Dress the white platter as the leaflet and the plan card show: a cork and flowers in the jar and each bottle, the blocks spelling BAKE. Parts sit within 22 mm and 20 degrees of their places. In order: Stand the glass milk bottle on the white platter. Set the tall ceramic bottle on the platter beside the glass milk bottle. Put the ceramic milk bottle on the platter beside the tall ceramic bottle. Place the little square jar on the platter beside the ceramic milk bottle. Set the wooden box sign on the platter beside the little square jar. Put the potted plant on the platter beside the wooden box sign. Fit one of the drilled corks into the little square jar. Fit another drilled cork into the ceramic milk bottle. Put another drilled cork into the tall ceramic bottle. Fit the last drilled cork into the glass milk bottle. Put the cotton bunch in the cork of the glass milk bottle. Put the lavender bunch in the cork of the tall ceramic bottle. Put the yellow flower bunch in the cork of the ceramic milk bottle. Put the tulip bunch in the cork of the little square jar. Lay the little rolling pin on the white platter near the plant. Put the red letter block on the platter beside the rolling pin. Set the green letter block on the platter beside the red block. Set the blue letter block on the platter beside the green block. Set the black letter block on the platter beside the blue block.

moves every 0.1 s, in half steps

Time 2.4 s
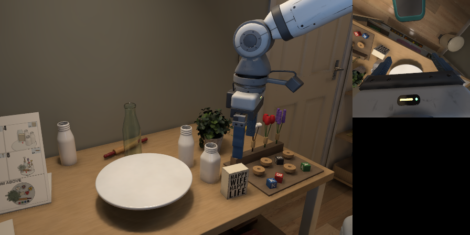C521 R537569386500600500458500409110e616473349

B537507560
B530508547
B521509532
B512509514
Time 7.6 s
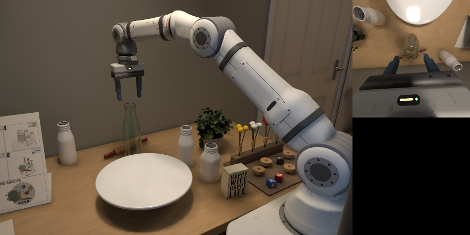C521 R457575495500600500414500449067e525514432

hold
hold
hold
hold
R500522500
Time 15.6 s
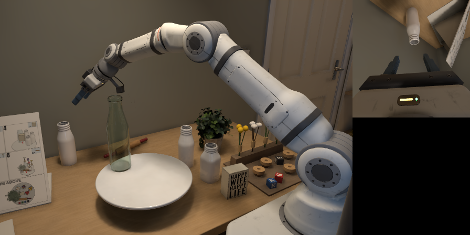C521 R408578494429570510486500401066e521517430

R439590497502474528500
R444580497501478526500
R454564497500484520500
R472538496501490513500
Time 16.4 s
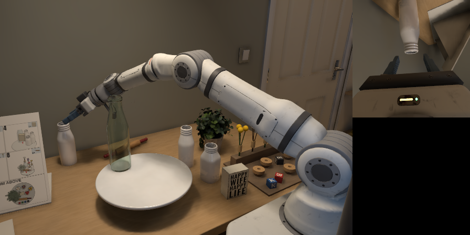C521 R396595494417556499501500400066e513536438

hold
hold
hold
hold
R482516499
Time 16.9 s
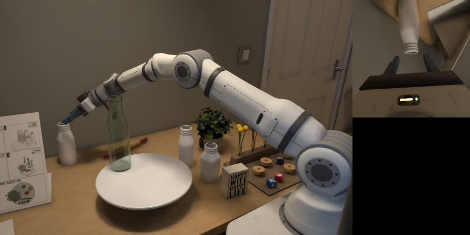C521 R396595494417556499501500400066e513536438

R466532498
R462540500
R473530499
R487514501
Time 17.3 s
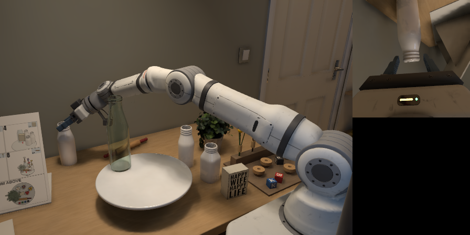C521 R389602493417556499501500400066e509547438

R496504500
hold
hold
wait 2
R500498500500500500468
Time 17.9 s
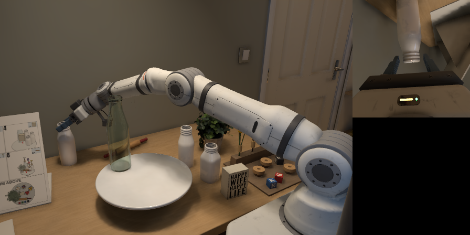C521 R389602493417556499501500400066e509549438

hold
hold
hold
hold
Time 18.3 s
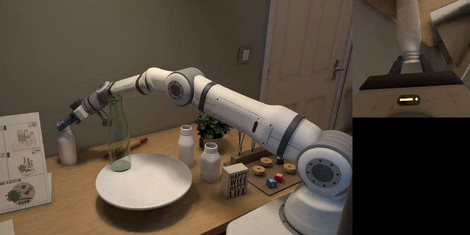C521 R389602493417556499501500400042e509549438

hold
hold
hold
R502488499
R504470498
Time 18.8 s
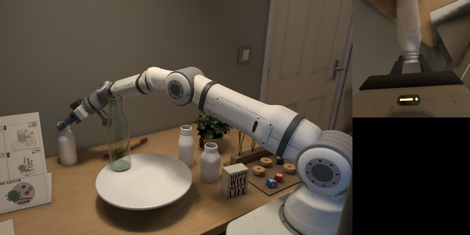C521 R389601493417556499501500400042e509548438

R514444496
R531428490
R549420486
R566426481
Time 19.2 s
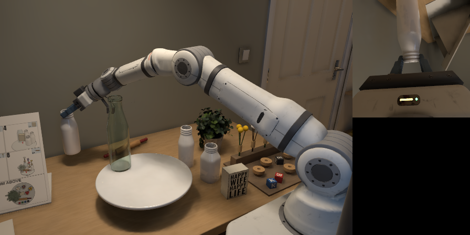C521 R396587491417556499501500400042e514533436

R578434479
R585440478
R590444480
R593448481
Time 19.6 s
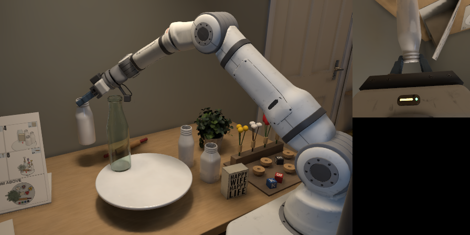C521 R415574487417556499501500400042e526511430

R594452483
R595458482
R596464480
R597468475
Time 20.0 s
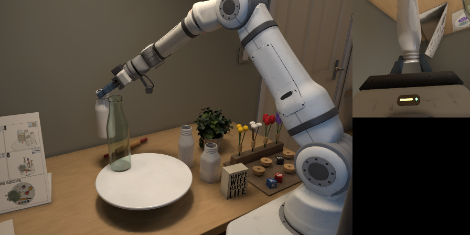C521 R435566483417556499501500400042e540496423

R598478470
R598488464
R595498458
R590510452
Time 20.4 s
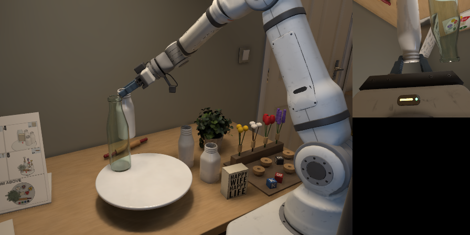C521 R456564475417556500501500400042e554486414

R581524447
R567538445
R546546452
R523548465
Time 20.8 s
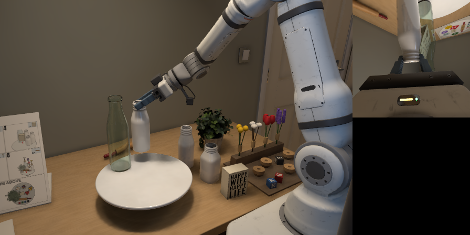C521 R468573464417556500501500400042e561481408

R506536480
R500518491
hold
hold
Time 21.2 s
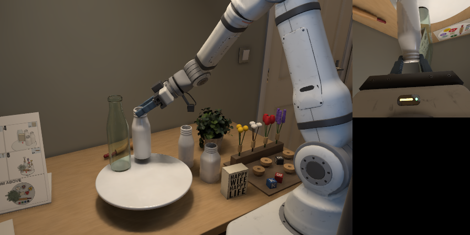C521 R469577463417556499501500400042e560482409

hold
hold
R496510495
R490524493
R491528495
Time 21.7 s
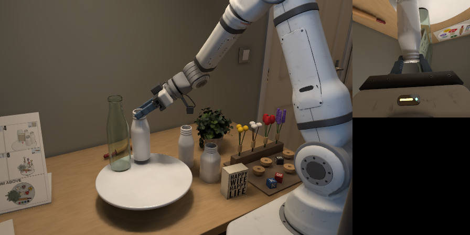C521 R468579462417556499501500400042e558483410

R497522497
R501510497
hold
R500504500
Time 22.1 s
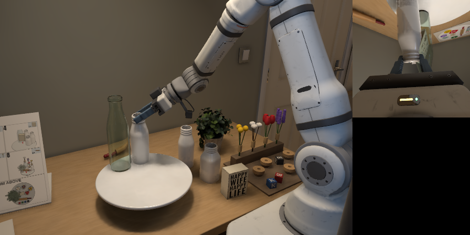C521 R467582462417556500501500400042e557483411

hold
R500498500500500500500
hold
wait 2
R500500500500500500510
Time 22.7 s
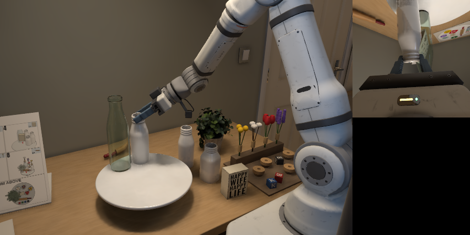C521 R467582462417556499501500400042e557483411

hold
hold
hold
R502498499
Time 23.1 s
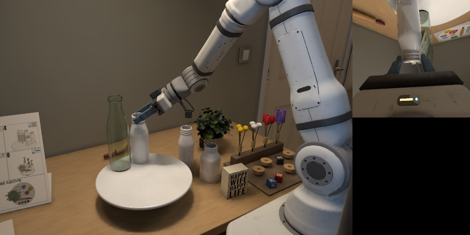C521 R467582462417556499501500400052e557483411

R513486499
R527472501501500497514
R544462504501498493500
R556462512500498487500
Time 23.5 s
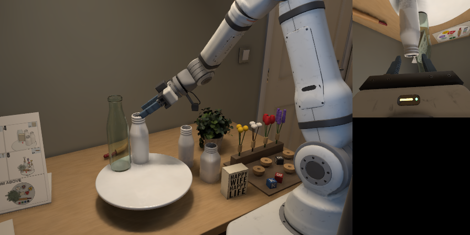C521 R474576462419559499502501400060e562481408

R573472528499500478500
R588486543500500471500
R594502556501500469500
R592516561500500467500
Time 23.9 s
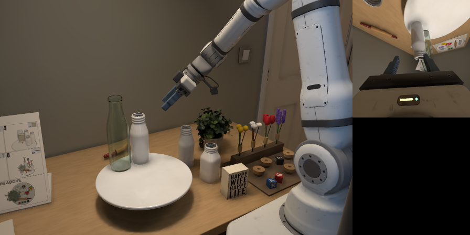C521 R492574472432574499502500400066e569479405

R586534566499500465500
R580550564501500464500
R570566560501500464500
R560576554501500464500
